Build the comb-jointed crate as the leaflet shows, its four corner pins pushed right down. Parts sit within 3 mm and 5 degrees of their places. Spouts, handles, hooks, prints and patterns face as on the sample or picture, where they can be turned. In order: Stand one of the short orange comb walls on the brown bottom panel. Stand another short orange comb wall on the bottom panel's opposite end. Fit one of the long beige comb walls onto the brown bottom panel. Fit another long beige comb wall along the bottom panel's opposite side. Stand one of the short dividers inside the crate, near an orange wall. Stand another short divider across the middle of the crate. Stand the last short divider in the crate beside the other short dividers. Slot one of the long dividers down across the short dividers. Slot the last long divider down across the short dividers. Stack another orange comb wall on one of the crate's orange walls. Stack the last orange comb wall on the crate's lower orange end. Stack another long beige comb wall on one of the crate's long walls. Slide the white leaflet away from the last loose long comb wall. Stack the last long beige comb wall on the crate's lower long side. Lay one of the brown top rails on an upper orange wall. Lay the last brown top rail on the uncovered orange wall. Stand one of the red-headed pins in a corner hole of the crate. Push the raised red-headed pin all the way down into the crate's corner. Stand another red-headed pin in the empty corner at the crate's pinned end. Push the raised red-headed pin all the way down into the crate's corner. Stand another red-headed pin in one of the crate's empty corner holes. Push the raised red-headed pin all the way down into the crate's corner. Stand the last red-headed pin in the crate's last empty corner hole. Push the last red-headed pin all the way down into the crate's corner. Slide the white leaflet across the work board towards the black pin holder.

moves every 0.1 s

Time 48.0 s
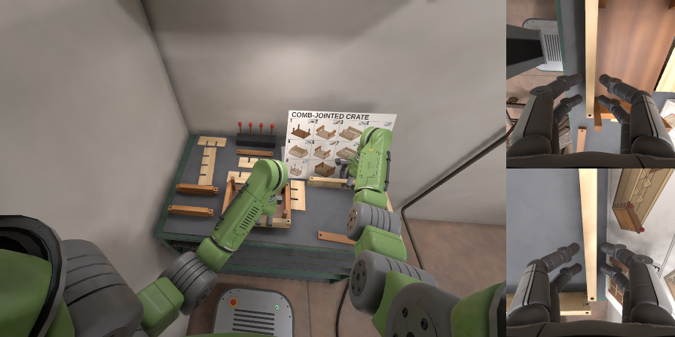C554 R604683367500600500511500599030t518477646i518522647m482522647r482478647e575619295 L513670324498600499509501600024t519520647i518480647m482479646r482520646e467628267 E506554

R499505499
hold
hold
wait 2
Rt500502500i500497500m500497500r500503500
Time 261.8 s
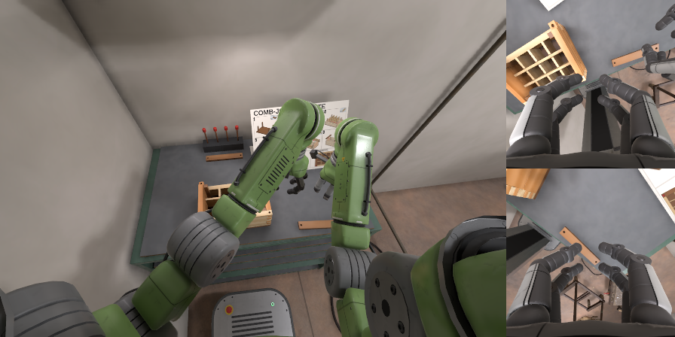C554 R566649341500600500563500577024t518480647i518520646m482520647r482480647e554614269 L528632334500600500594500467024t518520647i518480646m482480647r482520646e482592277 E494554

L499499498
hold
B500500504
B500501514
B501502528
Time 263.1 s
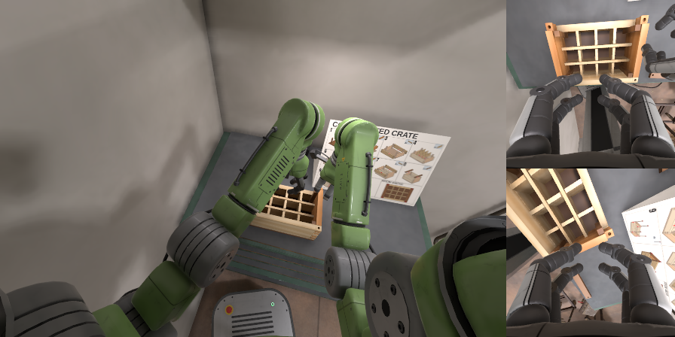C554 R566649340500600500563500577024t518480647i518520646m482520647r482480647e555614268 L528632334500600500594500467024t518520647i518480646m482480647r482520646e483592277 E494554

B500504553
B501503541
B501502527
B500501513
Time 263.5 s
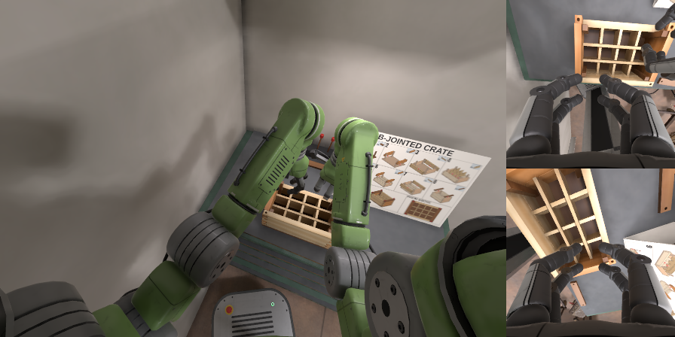C554 R566649340500600500563500577024t518480647i518520646m482520647r482480647e555614269 L528632334500600500594500467024t518520647i518480646m482480647r482520646e482592277 E494554

B500501509
B501501518
B502502534
B503503549
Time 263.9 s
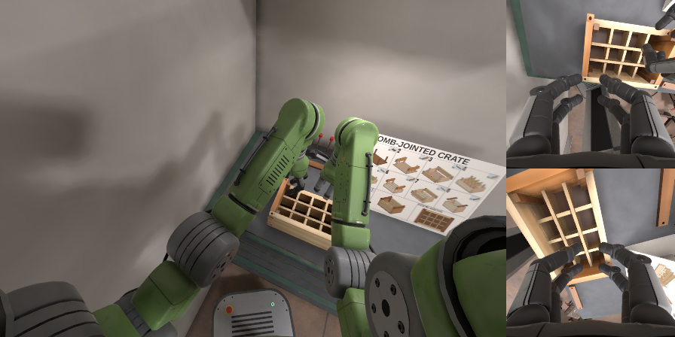C554 R565649341500600500563500577024t518480647i518520646m482520647r482480647e554615269 L528632334499600500594501467024t518520647i518480646m482480647r482520646e481592278 E494554

B504504560
B504505568
B504505573
B504505575
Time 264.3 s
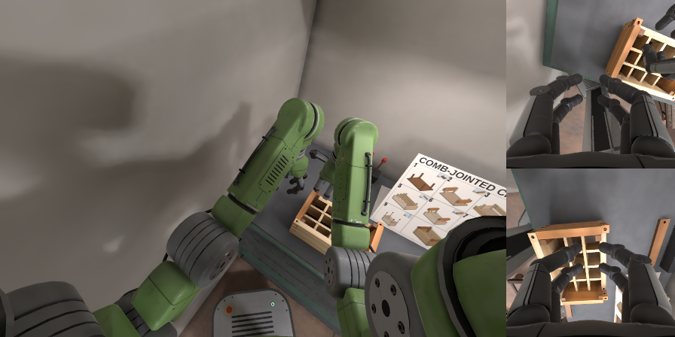C554 R565649340500600500563500577024t518480647i518520646m482520647r482480647e555614267 L528632334500600500594500467024t518520647i518480646m482480647r482520646e483592277 E494554

B504505572
B503505566
B503504558
B502503547
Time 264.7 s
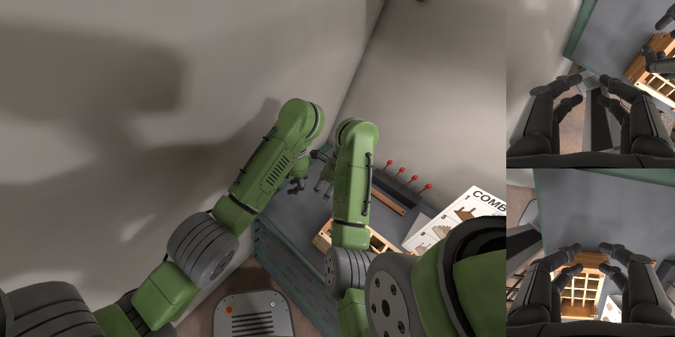C554 R566649340500600500563500577024t518480647i518520646m482520647r482480647e555614268 L528631334500600500594500467024t518520647i518480646m482480647r482520646e483592277 E494554

B502502534
B501501518
hold
hold
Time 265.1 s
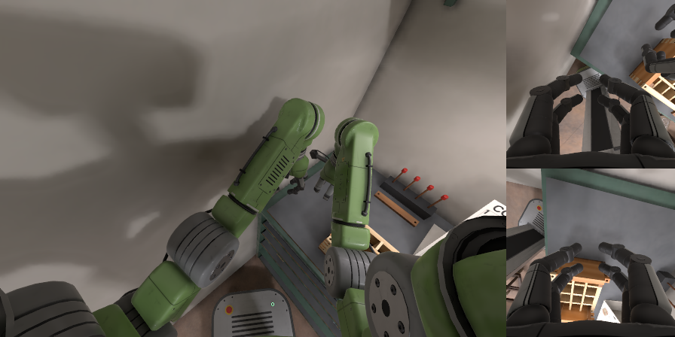C554 R566649340500600500563500577024t518480647i518520646m482520647r482480647e554614269 L528632334500600500594500467024t518520647i518480646m482480647r482520646e482592276 E494554

hold
hold
hold
hold
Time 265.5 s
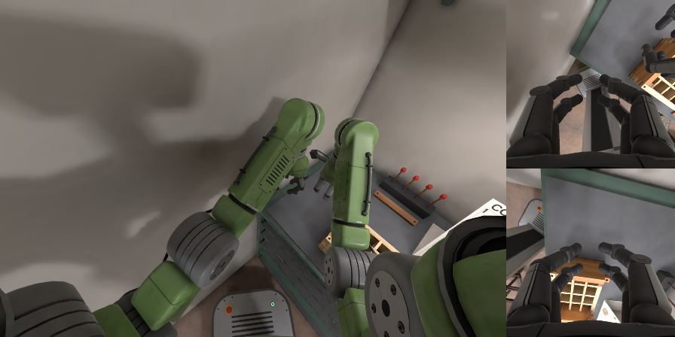C554 R565649341500600500563500577024t518480647i518520646m482520647r482480647e554614269 L528632334500600500594500467024t518520647i518480646m482480647r482520646e481592277 E494554

R499502499 L498502499
R499508499e500509501 L499508498e500509501
R500515498e500516501 L500516498e500516501
R500520498e500521501 L500520498e500520501
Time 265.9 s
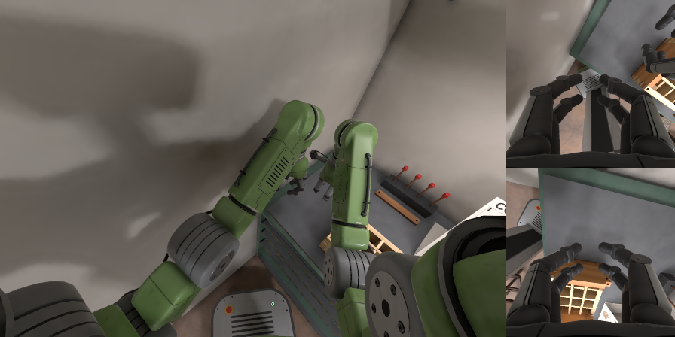C554 R566650340500600500563500577024t518480647i518520646m482520647r482480647e554614269 L528633334500600500594500467024t518520647i518480646m482480647r482520646e482592277 E494554

R499518499e500519501 L499518499e500519501
R499512499e500513501 L499512499e500514501
hold
hold
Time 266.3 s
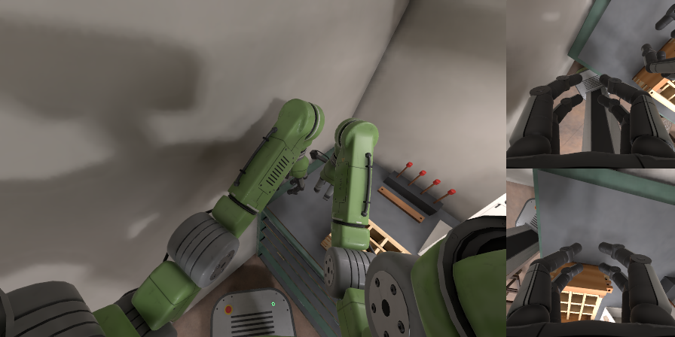C554 R566649340500600500563500577024t518480647i518520646m482520647r482480647e554615269 L528632334500600500594500467024t518520647i518480646m482480647r482520646e482592277 E494554

hold
hold
hold
E494500
E476498
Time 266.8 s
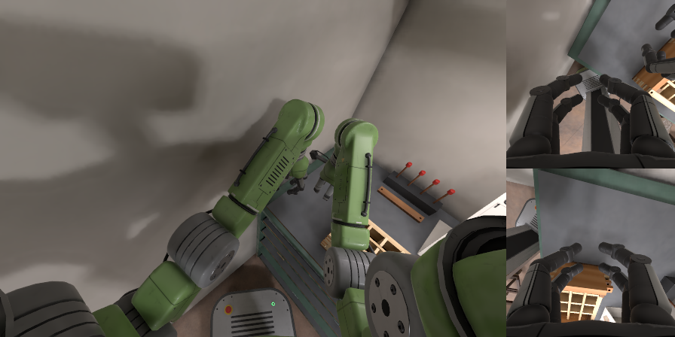C554 R565650341500600500563500578024t518480647i518520646m482520647r482480647e554615269 L528632334500600500594500467024t518520647i518480646m482480647r482520646e481592277 E494554

E447495
E413491
R499499499 E383487
E360485
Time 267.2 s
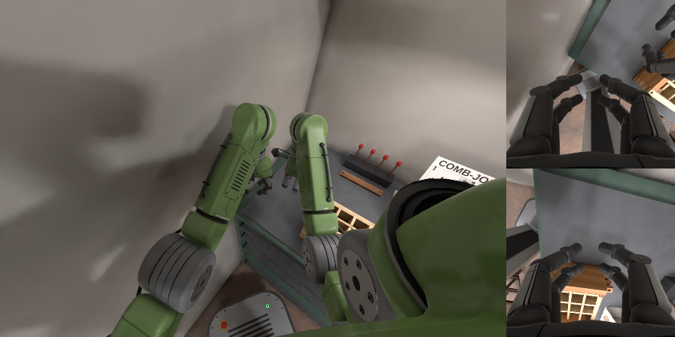C553 R539650352500600500543500590024t518480647i518520646m482520647r482480647e544615280 L504632337500600500599500490024t518520647i518480646m482480647r482520646e472593270 E480553

E348483
E346483
E355484
R500499498 E375487
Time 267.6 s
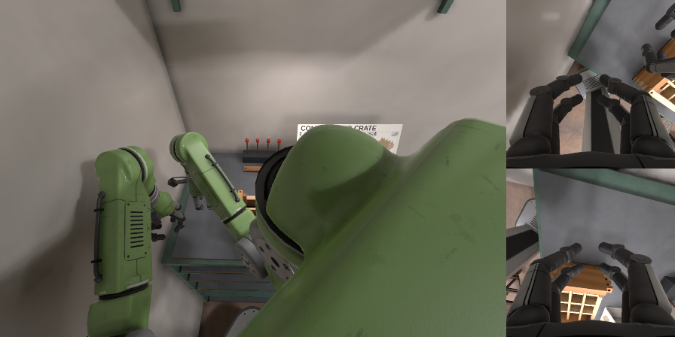C548 R454651345500600500474500597024t518480647i518520646m482520647r482480647e505617294 L437634311500600500582500557024t518520647i518480646m482480647r482520646e456594240 E440548

E404490
E440494
hold
hold
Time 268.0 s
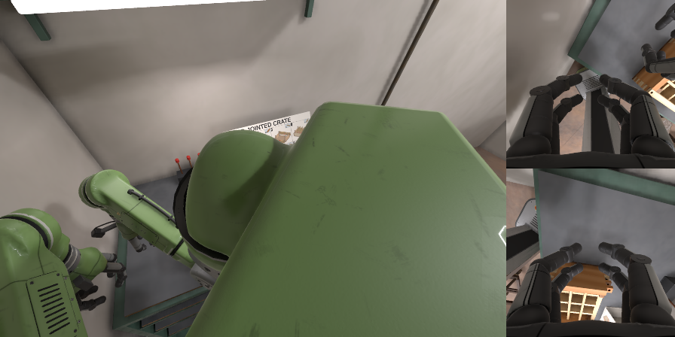C546 R420652323500600500444500583024t518480647i518520646m482520647r482480647e485617291 L415634285500600500559500581024t518520647i518480646m482480647r482520646e457595224 E421546

hold
hold
hold
hold
R502499505500500499500t500501500i500499500m500499500r500501500
